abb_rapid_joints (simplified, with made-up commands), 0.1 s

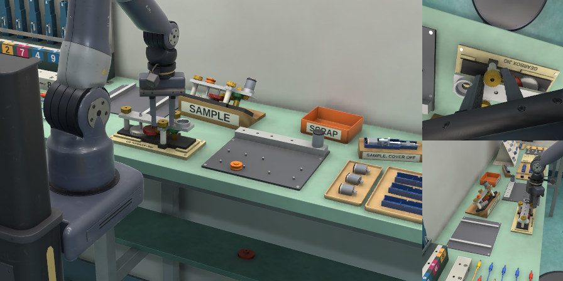R joints 7 18 118 0 44 141, 352 -37 80, -1 0 -100, -53 85 0, 32. Torso joints 561. Base. Camera -1055 -851 782, 82 39 -42, 44 -90 1
MoveAbsJ [7.2,18.5,118.3,-0.2,43.6,141.2], v10, fine, tool0;
g_MoveTo 32.5;
Set_torso [561.3];
Set_base [0.0,0.0,0.0];

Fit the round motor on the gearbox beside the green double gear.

MoveAbsJ [7.7,17.1,117.6,-0.2,45.6,140.7], v60, fine, tool0;
Set_base [0.1,0.0,0.0];
